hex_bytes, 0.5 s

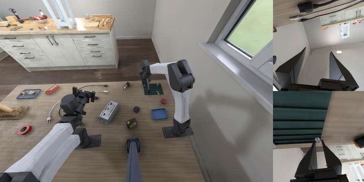R 73 621 586, -15 87 46, -95 0 -31, 21. L -349 509 398, -4 12 99, -92 -39 1, 75. Camera 640, 0 78 63, 100 0 0

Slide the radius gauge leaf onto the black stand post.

8047F58038267FF855C28800800800800800800000
